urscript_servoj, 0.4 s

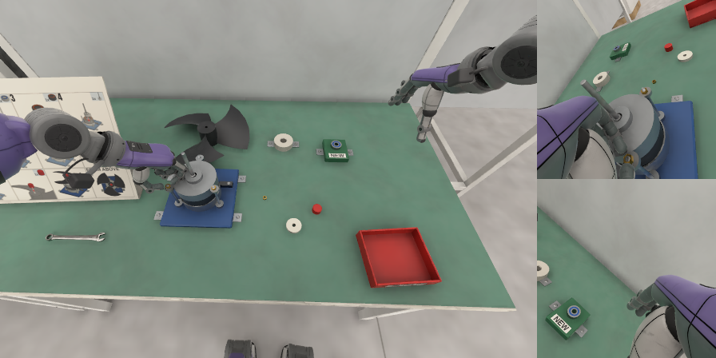R joints 101 66 -88 105 68 -56 33, 528 -265 209, 0 0 -100, 97 23 0, 96, tips 15 -12 123, 21 106 124, 4 106 125, -13 107 122. L joints 105 77 -116 114 95 -34 -22, 387 261 91, -7 2 -100, -62 78 6, 6, tips 17 -32 106, 18 -62 108, 6 -43 74, -10 -40 66. Torso joints 503. Base. Head 4 55. Camera 115 5 537, 57 4 -82, 8 -100 0
servoj([1.7545, 1.1445, -1.5309, 1.8350, 1.1954, -0.9725, 0.5696]) # right
rq_move(0) # right
set_thumb([0.015, -0.012, 0.123]) # right
set_index([0.021, 0.106, 0.124]) # right
set_middle([0.004, 0.106, 0.125]) # right
set_ring([-0.013, 0.107, 0.122]) # right
servoj([1.8345, 1.3489, -2.0239, 1.9885, 1.6521, -0.6015, -0.3917]) # left
rq_move(240) # left
set_thumb([0.017, -0.032, 0.106]) # left
set_index([0.018, -0.062, 0.108]) # left
set_middle([0.006, -0.043, 0.074]) # left
set_ring([-0.010, -0.040, 0.066]) # left
set_torso([0.503])
set_base([0.000, 0.000, 0.0000])
set_head([0.0754, 0.9615])

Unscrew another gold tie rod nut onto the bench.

servoj([1.7545, 1.1450, -1.5308, 1.8347, 1.1962, -0.9720, 0.5688]) # right
servoj([1.7442, 1.1698, -1.8813, 1.7238, 2.1032, -1.0060, -1.3380]) # left
rq_move(239) # left
set_middle([0.006, -0.043, 0.073]) # left
set_base([0.000, 0.000, -0.0002])
